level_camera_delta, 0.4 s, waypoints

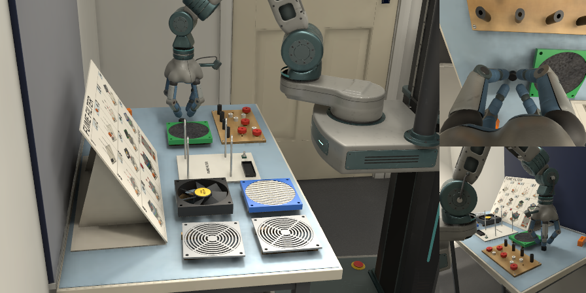R -96 647 1581, -1 100 0, -58 0 -82, 28, tips 0 -23 158, 23 0 157, 0 23 157, -23 0 157. Base. Camera 696, 1 44 90, 100 -1 0

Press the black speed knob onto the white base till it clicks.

R496529499500500500501t500500500i500500500m500500500r500500500 B500500500
